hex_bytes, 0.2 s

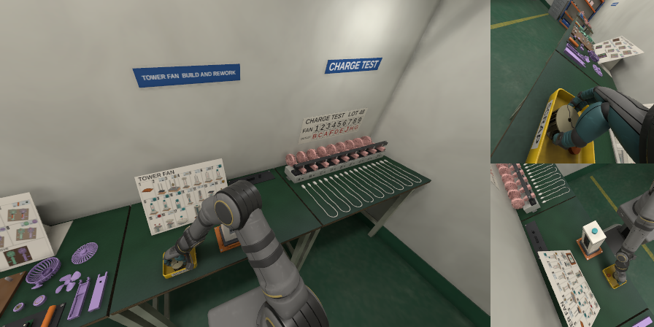R -284 739 296, 0 100 0, -100 0 -1, 43, tips 13 7 105, 21 63 105, 6 63 105. Base. Camera 776, 0 60 80, 100 0 0

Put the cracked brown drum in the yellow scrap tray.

801802807800800800A51800800800800800800800800800800800800
